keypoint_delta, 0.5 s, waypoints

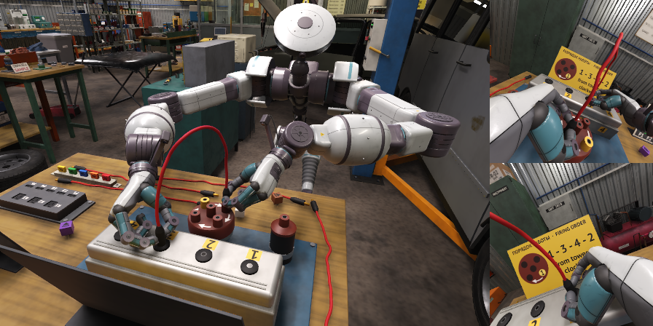R -162 412 430, 64 56 -53, -61 -4 -79, 5, tips 27 37 133, 28 69 136, 8 56 79. L -40 411 578, -83 56 -6, -9 -3 99, 4, tips 23 -37 133, 28 -68 138, 9 -56 79. Base. Camera 536, 1 47 88, 100 -2 0

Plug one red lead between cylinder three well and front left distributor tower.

R499498501502500504497500497t500498500i500501500m500500500 L500501500500500504501501495t500502499i500499500m500500500
